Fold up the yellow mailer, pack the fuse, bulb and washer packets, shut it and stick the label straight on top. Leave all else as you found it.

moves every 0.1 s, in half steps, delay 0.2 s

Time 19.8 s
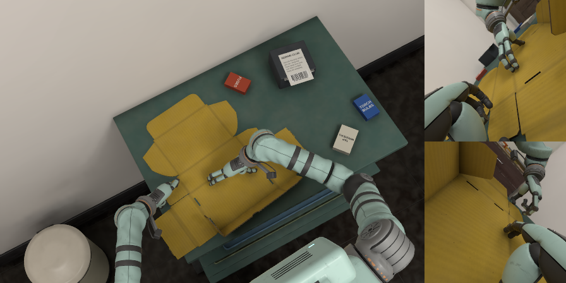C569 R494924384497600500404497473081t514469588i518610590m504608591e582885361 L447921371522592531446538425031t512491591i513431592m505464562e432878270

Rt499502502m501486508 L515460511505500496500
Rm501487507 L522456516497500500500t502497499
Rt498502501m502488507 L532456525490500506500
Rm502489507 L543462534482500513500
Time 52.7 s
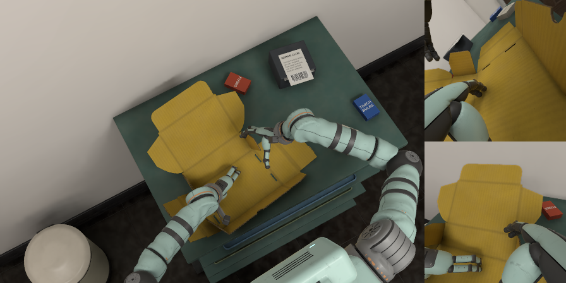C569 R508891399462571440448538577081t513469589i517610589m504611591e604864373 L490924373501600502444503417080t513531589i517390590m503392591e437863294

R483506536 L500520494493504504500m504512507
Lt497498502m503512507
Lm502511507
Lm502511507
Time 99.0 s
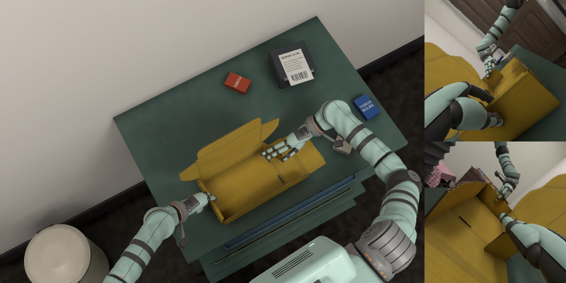C569 R536920402467594487414465464026t546587562i522623579m504629586e610877360 L475912361526594523429535439000t512457604i521443605m505460555e419856275

Rm500501497 L502530496
Rm500501497 L502530496
Rm500500497
hold
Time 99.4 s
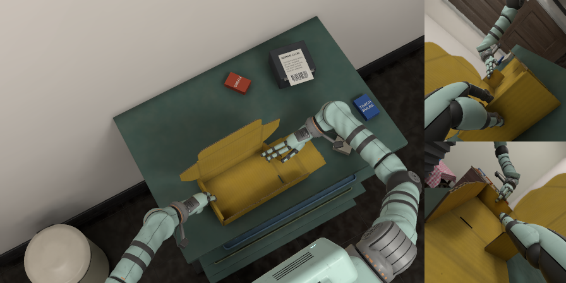C569 R536920402467594487414465464027t546587562i522623579m503629585e609877360 L475912360526593524429536439000t512457603i521442605m505459555e419857274

Rm501498499
Rm500499501
Rm500501500
R497498503
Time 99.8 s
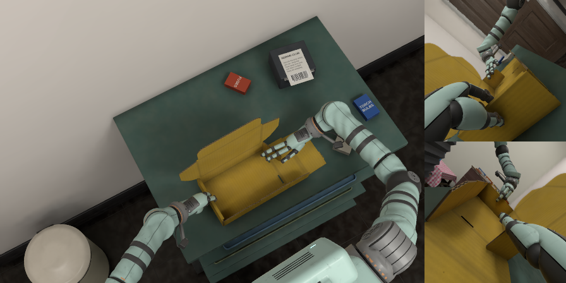C569 R536921402468594487413465464026t546587562i522623579m504628584e609877360 L475912361526593525429536439000t512457603i521442605m505459555e419858274

Rm500500501
hold
Rm500499502
hold
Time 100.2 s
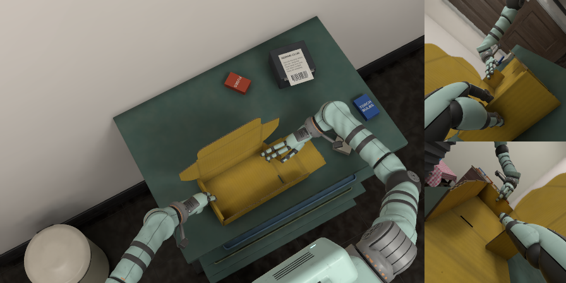C569 R536921402468594487413466464026t546587562i522623579m504629584e609877361 L475912361526593525429536439000t512457603i521442605m505459555e419858274

Lt504475487i496521492m500501500
Lt501491496i497507498
Lt500501500i501500500m500500501
Lt500502500i501500500m500501500
Lt500502500i501500500m500501500
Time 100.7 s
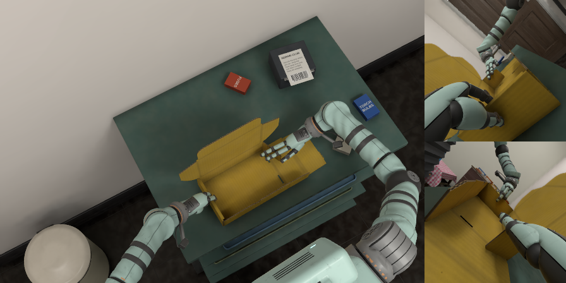C569 R536921402468594487413466464026t546587562i522623579m504629586e609877361 L475912360527593525429536439000t512457604i519441605m505459555e419858274

Lt500502500i501499500m500501500
Lt501510500i500494500
Lt501520500i499485500m500504504
Lt501524501i494482500m500505506
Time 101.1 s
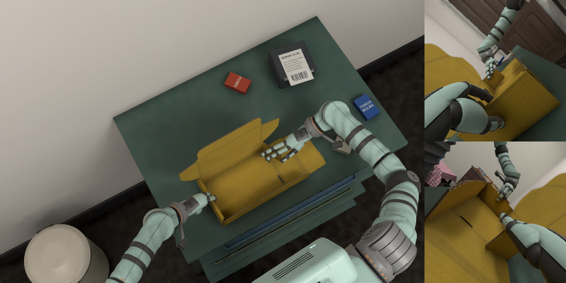C569 R536921402468594487413466464026t546587562i522623579m504629586e609877361 L475912360527593525429537440001t512461604i521437605m505458555e419858274

Lt500522501i494489500
Lt500514500i495497499m501503504
Li497503500m501503504
L506526500i498504500m501503504
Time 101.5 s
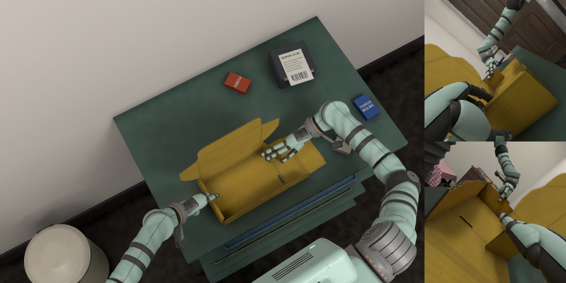C569 R535920402468594487413466464026t546587562i522623579m504629586e609877361 L475912360527593525429537440030t512484605i515422606m505462561e419858273

L503510500i498504500m500503502
L502496499i499505500
L503494500i500505500m500502499
L503488497i500505500m500501498
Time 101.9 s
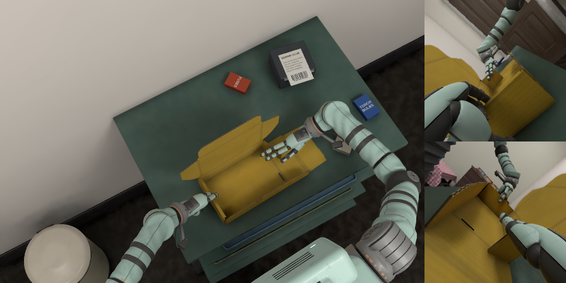C569 R536921402468594487413466464026t546587562i522623579m504629586e609877361 L476912360527593524429536439031t512489604i513426605m505464566e419857274

L506458498i500504500
L510430502498498501500m500499498e485438519
R500498497 L523436512492492507500m500498498
L538458522488484513500
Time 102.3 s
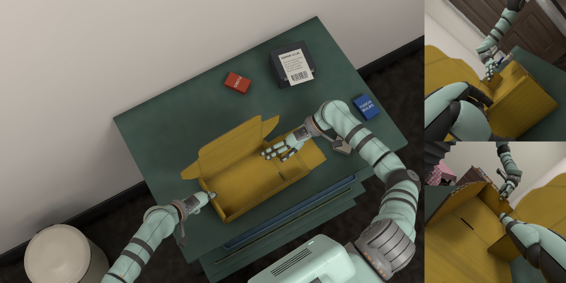C569 R536921402468594487413466464026t546587562i522623579m504629586e610877360 L477904361526594522429534438027t512489604i513432605m505465564e416849276

L550476530485480516500e533392590
L552486529483480514500e542448572
L533492516489484509500e527492537
L511492504e511500512
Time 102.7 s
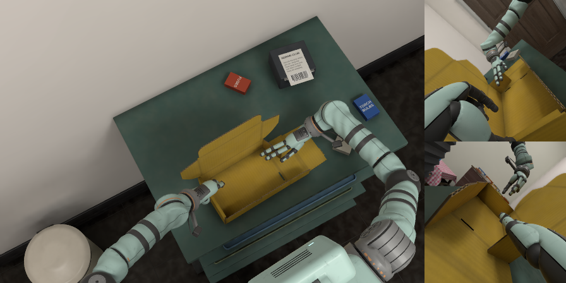C569 R536921403468594487413466464026t546587562i522623579m504629586e609877361 L485898366514598516434521428028t512489604i513432605m505463562e422829293

Le503502503
L499498496
hold
hold
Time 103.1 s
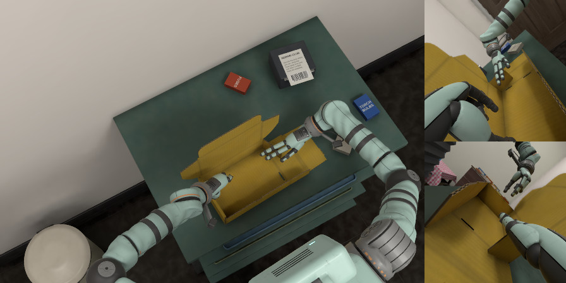C569 R535921402468594487413466464026t546587562i522623579m504629586e609877361 L487897367511598513437517424028t512489604i513432605m505463562e423829294

L502498496
L500498494
hold
hold
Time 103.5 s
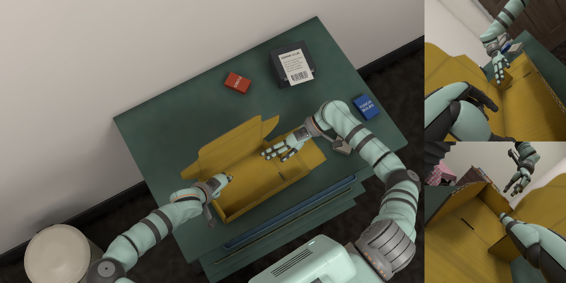C569 R536921403468594487413465464026t546587562i522623579m504629586e609877361 L487897368511599513437517424028t512489604i513432605m505463562e423829294

hold
hold
Lt500505501i500493499m500499504
Lt500519500i501479496m499491519
Lt499532493i503469491m498462534
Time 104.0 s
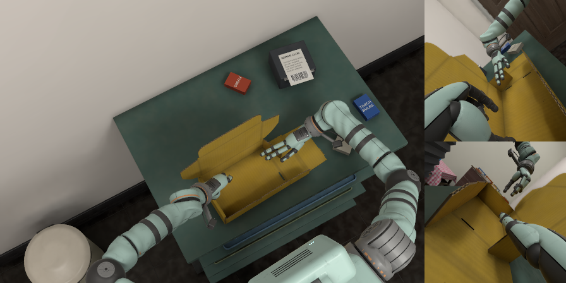C569 R536921403468594487413465464026t546587562i522623579m504629586e609877361 L487898367511598513437517424030t512490604i513431605m505463563e423829294

Lt499532488i505465486m498434526
Lt500525485i503477488m499435509
Lt501514489i503487492
Lm500483493
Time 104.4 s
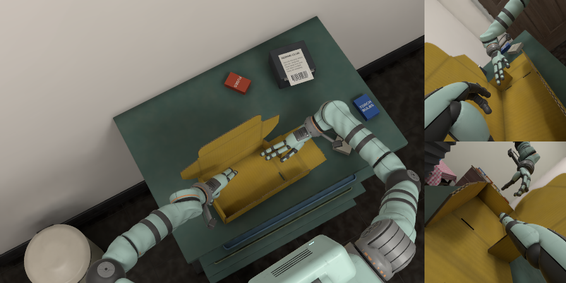C569 R536921403468594487413465464026t546587562i522623579m504629586e609877361 L487898367511598513437517424080t512524596i517394593m503406598e423829294

Lt501503497
L503500497498498501500
L518508508491488505500t500501499
L533518519487478509500
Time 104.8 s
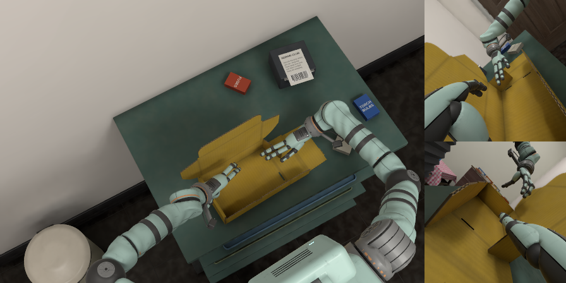C569 R536921403468594487413465464026t546587562i522623579m504629586e609877361 L488898367511599513438517424080t513531589i518390590m503390591e423830294

L538524525484474512500
L535528525484474512500
L526550517491478508500
L515572508497486503500
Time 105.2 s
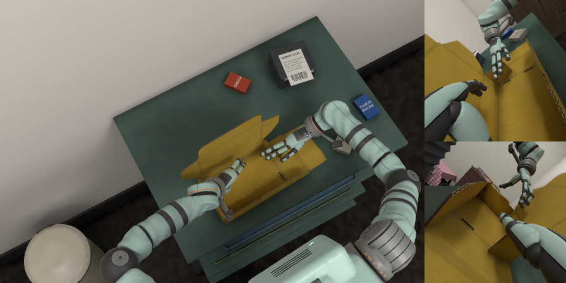C569 R536921403468594487413465464026t546587562i522623579m504629586e609877361 L495904373502600501452502412080t513531589i518390590m503390591e433834304

L506582500500492500500
L500578497
R496488495 L499554496
R498476491 L500528497
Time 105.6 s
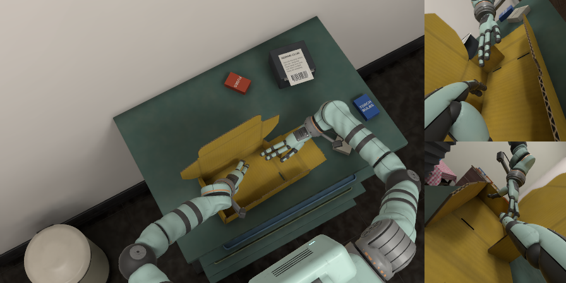C569 R535921403468594487413466464026t546587562i522623579m504629586e609877361 L497921374500600500458500409080t513531589i518390590m503390591e439847305

R511458480502500496500 L500518497
R528442468502502493500 L500520494498500501500
R545442461504504489500e567472479 Lm500502502
R557450456505506485500 L499518496i500502500m501503503
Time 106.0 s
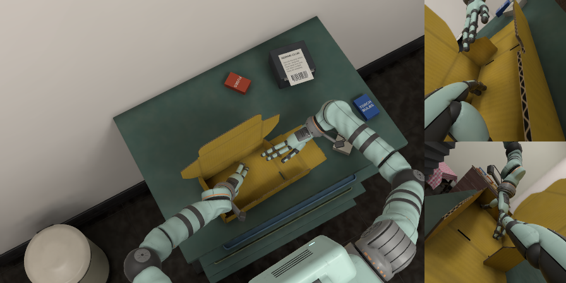C569 R538912398471595488412469464026t546587562i522623579m504629586e616874359 L497924374500600501458501409080t512532588i518389589m503387588e440850304

R560452453504506483500 Lm501503504
R561450452504506483500 Li500502501
R561450452505508482500 Lt502499501m501504505
R557454456504506483500
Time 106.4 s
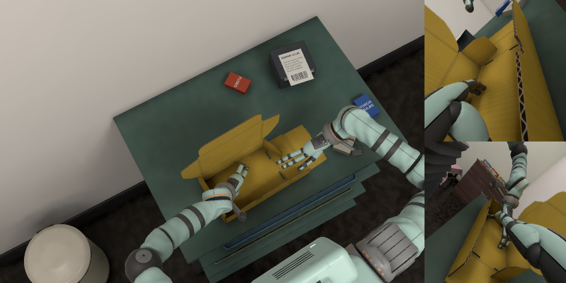C569 R552902388482598494407481468026t546587562i522623579m504629586e633863353 L497925374500600501459501409080t512532588i518390589m503386588e441850304

R534472473502502490500 Li500502502m501507506
Lm501508507
R500496500499500498500 Lm501509507
Lm501510507
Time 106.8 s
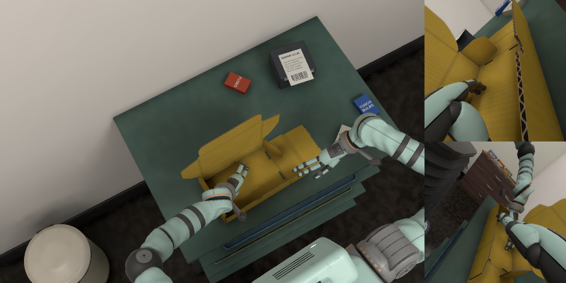C569 R560896382490599497405489470026t546587562i522623579m504629586e642855348 L497924374500600501458501409080t512532588i518389589m503385588e441850305

Lm501511507
Lt502499502
Lm501512507
R500498500 Lm501513507
hold
Lm501514507
R500496500 Lt501498502m501515507
Li499502501m501515508
Lm501516508
